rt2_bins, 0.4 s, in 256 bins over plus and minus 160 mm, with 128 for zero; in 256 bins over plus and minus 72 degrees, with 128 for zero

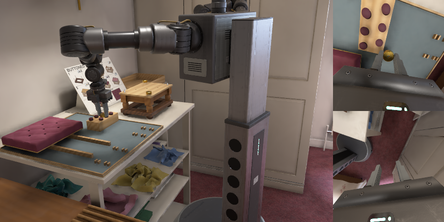R 430 -400 252, 0 0 -100, 75 -66 0, 41. L 446 372 100, 4 -13 -99, -95 -31 0, 29. Base. Camera -684 1167 575, 63 -70 -33, -75 -66 -3

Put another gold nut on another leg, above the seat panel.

0 128 128 128 128 128 128 159 130 55 151 129 128 110 211 128 128 128
